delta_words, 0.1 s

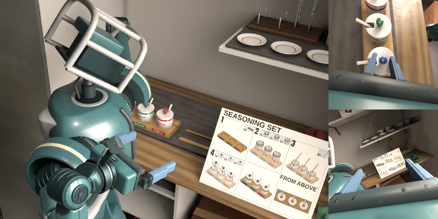R -10 553 679, 68 15 72, 71 11 -69, 110. L -133 980 1589, 39 83 -40, -70 -1 -71, 33. Base. Camera 1089, 2 55 84, 100 -4 0

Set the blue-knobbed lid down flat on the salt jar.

L left 1 up 3 away 1 tipaway 0 B500500500
